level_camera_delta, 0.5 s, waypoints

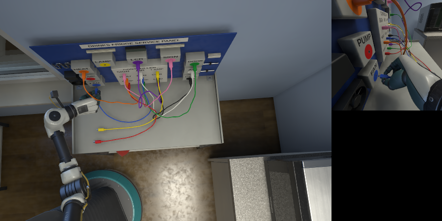R -316 1179 294, 16 71 68, 98 -17 -6, 2, tips 14 34 124, 16 57 126, 7 45 63, -10 43 56, -22 41 51. Base. Camera 1270, 0 98 18, 100 0 0

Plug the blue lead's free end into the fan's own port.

R499500509501505500498t501509497i502491497m500500500r499500501l501499501
